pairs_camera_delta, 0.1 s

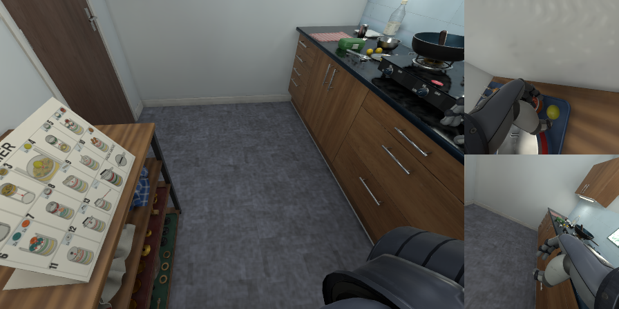R 424 -49 374, -14 45 88, 12 -88 46, 26, tips 15 26 124, 24 67 125, 6 67 125, -10 40 66, -21 39 59. L -864 382 306, 0 72 70, 64 -54 55, 29, tips 15 -16 125, 15 -78 125, 6 -44 74, -10 -40 66, -21 -39 60. Head -26 44. Camera 550, 0 -72 -70

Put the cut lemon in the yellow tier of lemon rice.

R: thumb thumb_x=+0 thumb_y=+0 thumb_z=+0 index index_x=+0 index_y=-1 index_z=+0 middle middle_x=+0 middle_y=+0 middle_z=+1 ring ring_x=+0 ring_y=+0 ring_z=+0 little little_x=+0 little_y=+0 little_z=+0 | L: position x=+0 y=+5 z=+5 grip=-1 thumb thumb_x=+0 thumb_y=+0 thumb_z=+0 index index_x=+0 index_y=+0 index_z=+0 middle middle_x=+1 middle_y=+0 middle_z=+0 ring ring_x=+0 ring_y=+0 ring_z=+0 little little_x=+1 little_y=+0 little_z=+0
